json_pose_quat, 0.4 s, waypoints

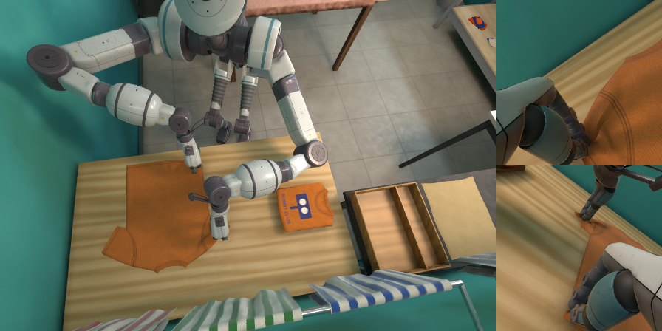R 587 2 801, 0 -1 -100, 92 40 -1, 0, tips 21 48 153, 31 61 155, 6 62 153. L 843 188 801, 0 0 -100, -91 -40 0, 0, tips 21 -48 154, 30 -60 154, 6 -64 155. Base. Camera 885 291 1814, -33 -5 -94, -24 97 3
{"right": {"position": [0.587, 0.002, 0.801], "rotation": [0.001, 0.549, 0.836, -0.005], "gripper": 0.000, "thumb": [0.021, 0.048, 0.153], "index": [0.031, 0.061, 0.155], "middle": [0.006, 0.062, 0.153]}, "left": {"position": [0.843, 0.188, 0.801], "rotation": [0.001, -0.838, 0.546, 0.000], "gripper": 0.000, "thumb": [0.021, -0.048, 0.154], "index": [0.030, -0.060, 0.154], "middle": [0.006, -0.064, 0.155]}, "base": [0.000, 0.000, 0.000]}

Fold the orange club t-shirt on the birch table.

{"right": {"position": [0.589, 0.003, 0.803], "rotation": [0.001, 0.549, 0.836, -0.004], "thumb": [0.026, 0.083, 0.138], "index": [0.028, 0.039, 0.144], "middle": [0.007, 0.053, 0.148]}, "left": {"position": [0.845, 0.188, 0.803], "rotation": [0.002, -0.838, 0.546, 0.000], "thumb": [0.026, -0.084, 0.138], "index": [0.028, -0.038, 0.143], "middle": [0.007, -0.053, 0.149]}, "base": [-0.001, 0.000, 0.001]}
